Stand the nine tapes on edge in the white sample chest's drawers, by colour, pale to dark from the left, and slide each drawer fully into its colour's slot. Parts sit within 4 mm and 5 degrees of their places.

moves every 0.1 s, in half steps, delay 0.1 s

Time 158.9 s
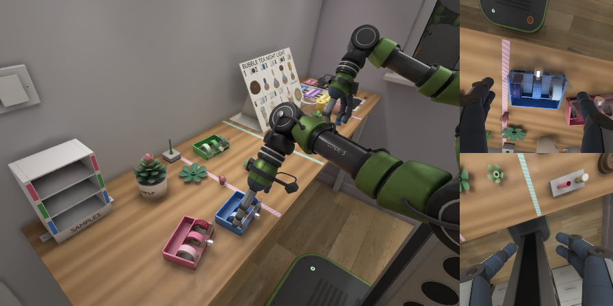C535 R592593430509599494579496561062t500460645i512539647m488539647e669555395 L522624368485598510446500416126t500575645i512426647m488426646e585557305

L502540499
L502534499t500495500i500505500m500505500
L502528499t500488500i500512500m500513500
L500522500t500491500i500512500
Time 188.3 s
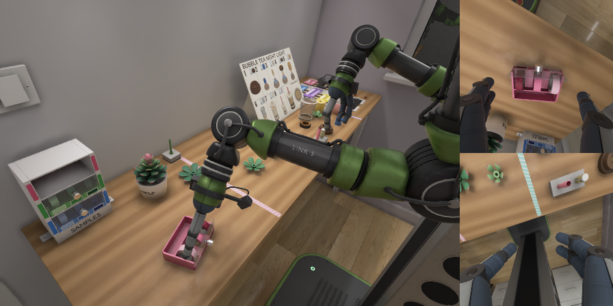C535 R592593430509599494579496561062t500460645i512539647m488539647e669555395 L492617346483598506467500405126t500575646i512426647m488426647e586560324

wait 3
L500500500
hold
hold
L499512498
L497524499
L497538499
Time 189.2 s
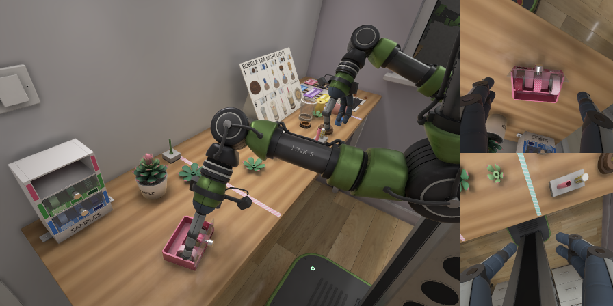C535 R592593430509599494579496561062t500460645i512539647m488539647e669555395 L492618346483598506467500405126t500575646i512426647m488426647e586560324

L497546499
L500550500498500501500
L500548500
L500540500
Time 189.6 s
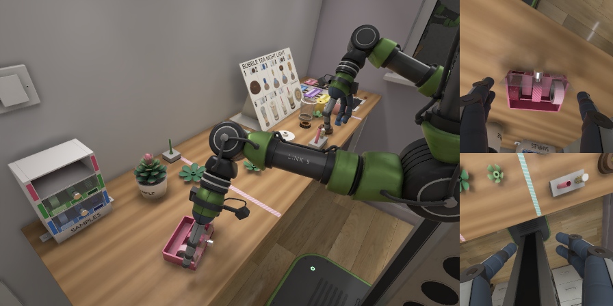C535 R592593430509599494579496561062t500460645i512539647m488539647e669555395 L491626346483598506467500405126t500575646i512426647m488426647e585561325

L500534500t500496500i500504500m500504500
L500528500t500488500i500512500m500512500
L502522499
L502514499t500494501i500500501m500500501
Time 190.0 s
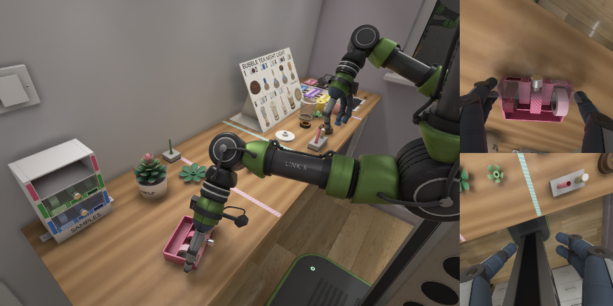C535 R592593430509599494579496561062t500460645i512539647m488539647e669555395 L491632346483598505467500405116t500567646i512434647m488435647e584561325

L502508499t500489504i500508503m500507503
Lt500474506i500520505m500520505
Lt500466504i500530504m500529504
Li500529504
